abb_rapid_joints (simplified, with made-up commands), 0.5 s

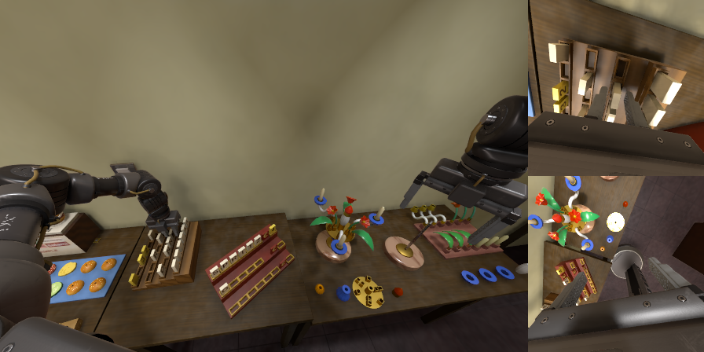R joints 142 37 -128 118 -69 34 -159, 450 -290 467, 0 0 -100, -59 -80 0, 110. L joints 83 58 -118 82 -57 1 137, 480 514 97, 0 0 -100, 36 -93 0, 31. Torso joints 916. Camera 134 19 774, 76 17 -62, 22 -97 0
T_ROB_R: MoveAbsJ [142.4,36.9,-127.6,118.3,-68.8,34.0,-159.3], v10, fine, tool0;
T_ROB_R: g_MoveTo 110.0;
T_ROB_L: MoveAbsJ [83.3,57.8,-117.9,82.2,-56.5,0.7,136.8], v10, fine, tool0;
T_ROB_L: g_MoveTo 31.2;
Set_torso [916.0];

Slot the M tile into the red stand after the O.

T_ROB_L: MoveAbsJ [83.3,57.8,-117.9,82.2,-56.5,0.7,136.7], v10, fine, tool0;
T_ROB_L: g_MoveTo 0.2;
